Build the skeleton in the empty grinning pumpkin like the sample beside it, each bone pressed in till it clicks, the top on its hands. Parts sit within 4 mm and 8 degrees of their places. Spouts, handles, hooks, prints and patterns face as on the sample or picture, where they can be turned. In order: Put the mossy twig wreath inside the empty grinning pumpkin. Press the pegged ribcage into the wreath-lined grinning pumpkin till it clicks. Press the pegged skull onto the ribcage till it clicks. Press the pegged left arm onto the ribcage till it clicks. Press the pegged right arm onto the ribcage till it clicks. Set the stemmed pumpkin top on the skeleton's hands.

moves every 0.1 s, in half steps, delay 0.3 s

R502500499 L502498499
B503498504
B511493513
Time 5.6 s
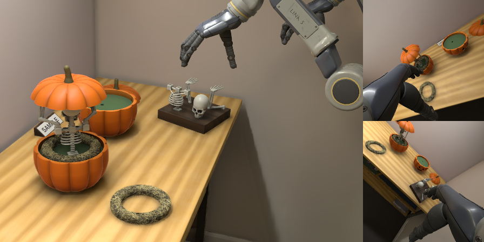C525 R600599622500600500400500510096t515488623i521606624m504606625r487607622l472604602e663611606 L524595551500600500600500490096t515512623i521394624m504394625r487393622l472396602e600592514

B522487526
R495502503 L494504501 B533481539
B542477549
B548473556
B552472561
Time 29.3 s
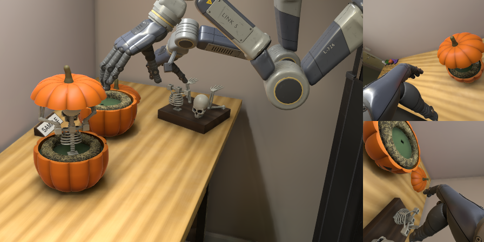C525 R499639640530583548412504548096t515488623i524606624m506606625r490540566l478539560e583612612 L480595513500600500594500533096t515512623i521394624m504394625r487393622l472396602e564592512

R512512509
hold
hold
hold
hold
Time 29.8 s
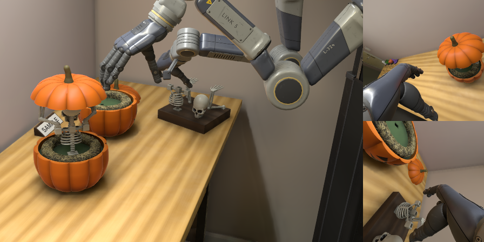C525 R504643642533581549417500556096t515488623i524606624m506606625r490540566l478539560e586612611 L480595513500600500594500533096t515512623i521394624m504394625r487393622l472396602e564592512

R502500499
R500500500
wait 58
R508514507
R515528514
R520532519
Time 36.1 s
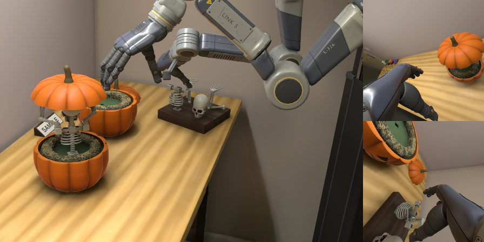C525 R504643642533581549417500556096t515488623i524606624m506606625r490540566l478539560e586612611 L479595513500600500594500533096t515512623i521394624m504394625r487393622l472396602e564592512

R517528518
R513524515
R510518510
R507508505501500502500
hold
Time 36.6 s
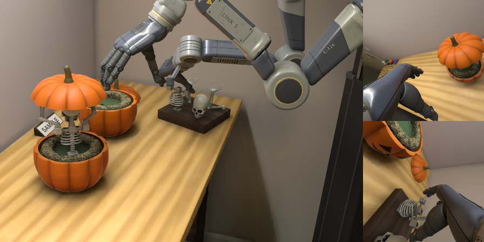C525 R507650646533581549417500556096t515488623i524606624m506606625r490540566l478539560e590612610 L480595513500600500594500533096t515512623i521394624m504394625r487393622l472396602e564592512

hold
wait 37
Rt500502501i500499500m500499500
Rt500511502i500495501m500495500
Rt500510502i500494501
Ri500493501m500495500
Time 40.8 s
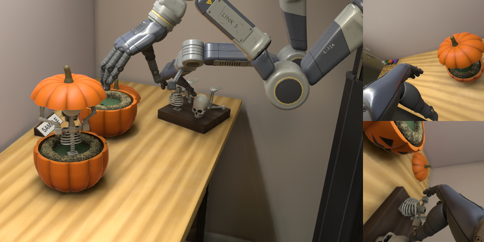C525 R508652648533581549417500556096t515488623i524606624m506606625r490540566l478539560e592611609 L479595513500600500594500533096t515512623i521394624m504394625r487393622l472396602e564592512

Rt500503500i500494500m500495500
Rt500502500i500495500m500495500
Rt500502500i500496500m500495500
Rt500498500i500501500m500495500
Rm500495500
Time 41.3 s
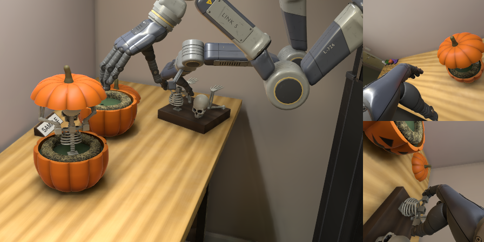C525 R508652648533581549417500556085t515498625i524597626m506600625r490540566l478539560e592611609 L479595513500600500594500533096t515512623i521394624m504394625r487393622l472396602e564592512

Rt500501500i500498500m500499500
Rt500516501i500491501m500495500r500500498l501500499
Rt501529500i499485501m500490500r500500497l501500497
Rt501535498i499483501m500484499
Ri499483501r500500497
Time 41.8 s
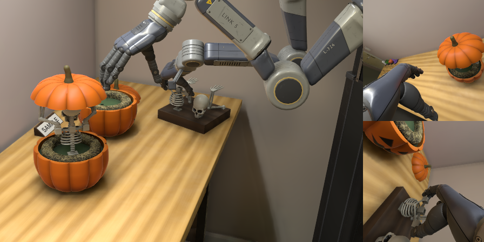C525 R508652648533581549417500556084t515496625i524596625m506594625r490540566l478539560e592611609 L479595513500600500594500533096t515512623i521394624m504394625r487393622l472396602e564592512

Ri499481501m500483499r500500497l501500498
R502496499t502532498l501500498
R502490499r500500497l500500498
R502484499l500500498
R503480501
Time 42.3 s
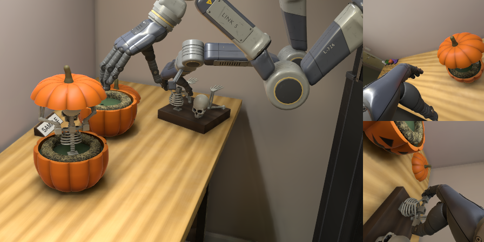C525 R508652648533581549417500556078t515501625i524594625m506595625r490540562l479539556e592611609 L479595513500600500594500533096t515512623i521394624m504394625r487393622l472396602e564592512

R503476501i498482500r500501497l500501498
R502472499
R498452497500498500500
R493424495500492500500r499501499l500501499
R489424493500482500500
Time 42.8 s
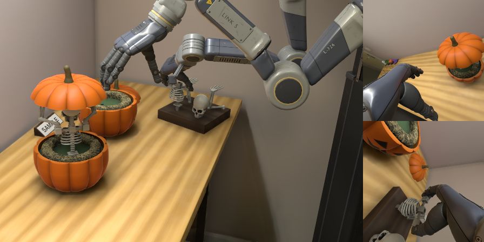C525 R508647648533581549417500556078t515501625i524594626m507594625r491541558l479540553e592611609 L480595513500600500594500533096t515512623i521394624m504394625r487393622l472396602e564592512

R488446491500470500500
R487462489500464500500r500502499l500501499
R483464487500462500500
R480464486500462500500
R480464489500462500500
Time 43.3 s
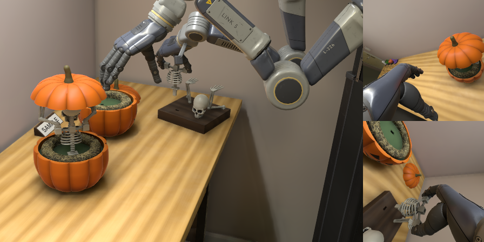C525 R504631646524581554409500541078t515501625i524594625m507594625r490542557l478541552e591612610 L479595513500600500594500533096t515512623i521394624m504394625r487393622l472396602e564592512

R480466489500462500500
R479468487500462500500
R478470485500462500500
R476472486500462500500
R473476485501462502500
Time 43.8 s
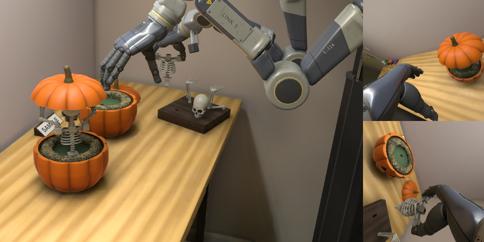C525 R498623643505581559400500509078t515501625i524594625m507594625r490543556l478542551e592611609 L479595513500600500594500533096t515512623i521394624m504394625r487393622l472396602e564592512

R473480485500462500500
R471484486500462500500
R470488485498462501500
R469490483498462501500
R468492484500460500500
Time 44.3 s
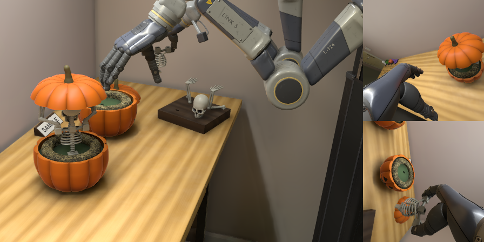C525 R489616638482581556405500469078t515501625i524594625m507594625r490543556l478542551e588612609 L480595513500600500594500533096t515512623i521394624m504394625r487393622l472396602e564592512

R465494483500460500500
R464498481500462500500
R465498483500462500500
R465500483500462500500e459496526
R468502484500462500500
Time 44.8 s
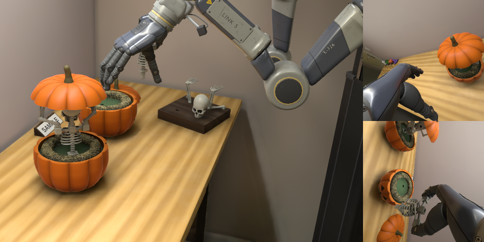C525 R478614633463581545423500436078t515501625i524594625m507594625r490543556l478542551e578612612 L479595513500600500594500533096t515512623i521394624m504394625r487393622l472396602e564592512

R469504486500462500500
R469506486498462501500
R467508487498462501500
R466512485500462500500
R468516484500462500500
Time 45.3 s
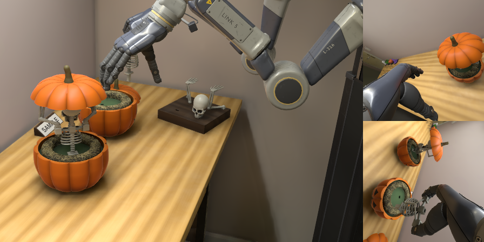C525 R467615628449581529451501413078t515501625i524594625m507594625r490543556l478542551e567611618 L479595513500600500594500533096t515512623i521394624m504394625r487393622l472396602e564592512

R469518486500462500500
R470518487500462500500
R471518486500462500500
R471520486498462501500
R475518489498466501500
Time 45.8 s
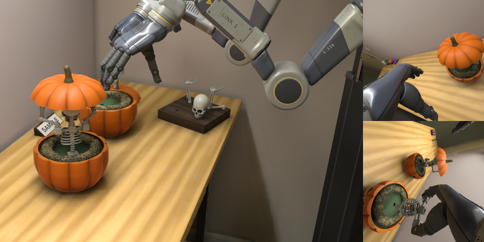C525 R457620624442581508486500401078t515501625i524594625m507594625r490543556l478542551e555606625 L479595513500600500594500533096t515512623i521394624m504394625r487393622l472396602e564592512

R482514492500472500500
R490518494501482502500
R495528496
R500524496
hold
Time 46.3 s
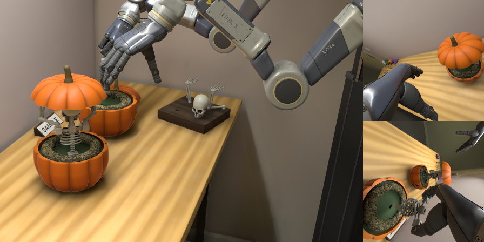C525 R450625621443581489518499402078t515501625i524594625m507594625r490543556l478542551e542599631 L479595513500600500594500533096t515512623i521394624m504394625r487393622l472396602e564592512

hold
hold
R502498499
R502500499502500499500
R500504500
R499508498502500499500
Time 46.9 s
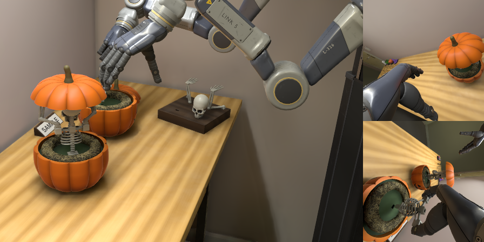C525 R449629620442581489519500402078t515501625i524594625m507594625r490543556l478542551e542599630 L479595513500600500594500533096t515512623i521394624m504394625r487393622l472396602e564592512

R501506497
R501504497
R502504499
R502506499
R503508498
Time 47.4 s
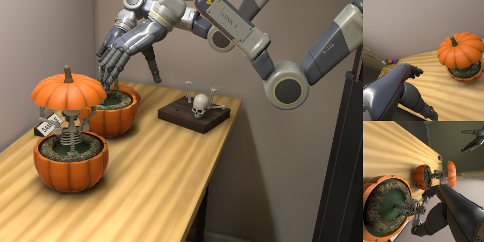C525 R449631620443582490519501402078t515501625i524594625m507594625r490543556l478542551e541598630 L479595513500600500594500533096t515512623i521394624m504394625r487393622l472396602e564592512

R503510498
R503512498
R503512498
R502512499
R502510499
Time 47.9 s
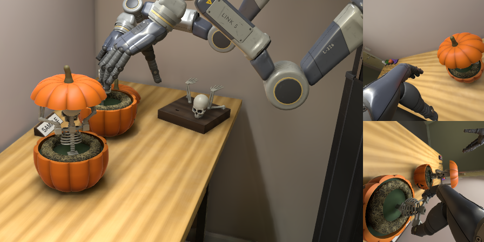C525 R448634620443582490519501402078t515501625i524594625m507594625r490543556l478542551e541598630 L479595513500600500594500533096t515512623i521394624m504394625r487393622l472396602e564592512

R502506499
R504504500
hold
hold
R502498499
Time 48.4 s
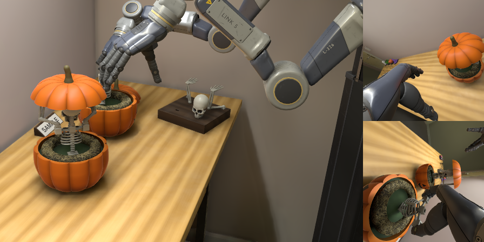C525 R448637620443582490519501402078t515501625i524594625m507594625r490543556l478542551e542599630 L479595513500600500594500533096t515512623i521394624m504394625r487393622l472396602e564592512

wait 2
R503504498
R503512498
R503518498
R502526499502498499500
R502532499t505533498m500484499
R501532497
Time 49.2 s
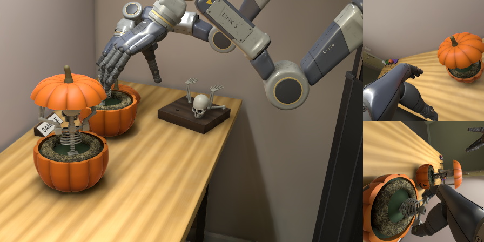C525 R448638620443581489519501402078t514501625i523594625m506594625r490543556l478542551e542599630 L480595513500600500594500533096t515512623i521394624m504394625r487393622l472396602e564592512

R504522500t507530498i498482501m501494500
R507514500t504529496i498482499m501488498
R506506499t500526491i500482496m500478495
R505506497i500483496m500476495
Rt502526492m500480497
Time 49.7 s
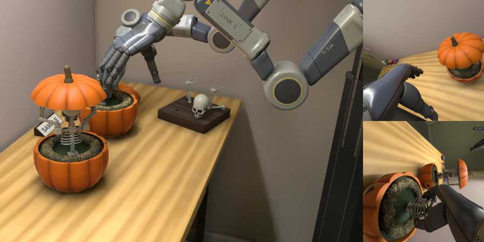C525 R448645620443582490520501402045t517521625i523578626m506584625r490543556l478542551e541599630 L479595513500600500594500533096t515512623i521394624m504394625r487393622l472396602e564592512

R503496501t505525492m499488498
R503480501m499493499
R503468501
R503472498
hold
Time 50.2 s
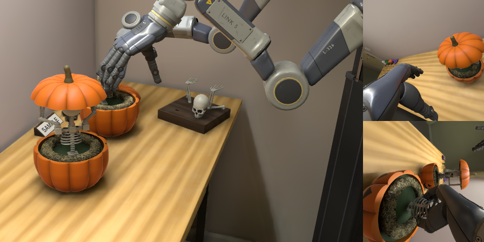C525 R448646620443581490520502402032t514524623i523571624m507572623r490543556l478542551e542599629 L479595513500600500594500533096t515512623i521394624m504394625r487393622l472396602e564592512

R503490498t501524493i499488498m498488498
hold
hold
hold
hold
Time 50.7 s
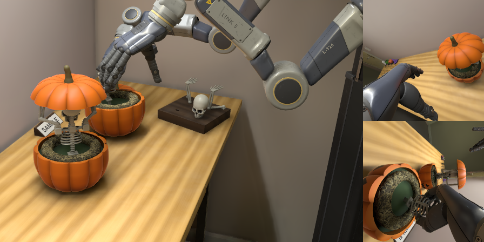C525 R448642620443581490520501402026t519528622i522568624m507570623r490543556l478542551e542599630 L479595513500600500594500533096t515512623i521394624m504394625r487393622l472396602e564592512

hold
R503502498
R503510498
R504512500t500525491i500489497m499491498
R504516500
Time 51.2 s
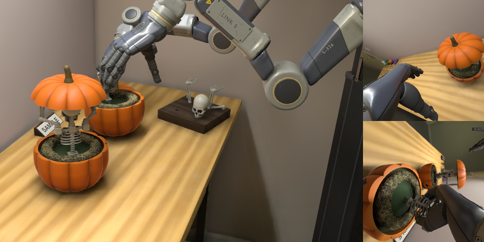C525 R448642620443581490520501402025t519527623i522567624m506568623r490543555l478542551e542599630 L479595513500600500594500533096t515512623i521394624m504394625r487393622l472396602e564592512

R504516500
hold
R504516502
hold
hold
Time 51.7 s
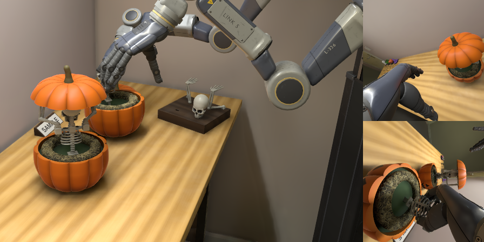C525 R448643620442581489520501402024t517528623i522566624m507568623r490543555l478542551e541599629 L480595513500600500594500533096t515512623i521394624m504394625r487393622l472396602e564592512

R505508501
R505500501
hold
R504500500t502521493i500492498m499493498
Rt501517495i500494499m499495499
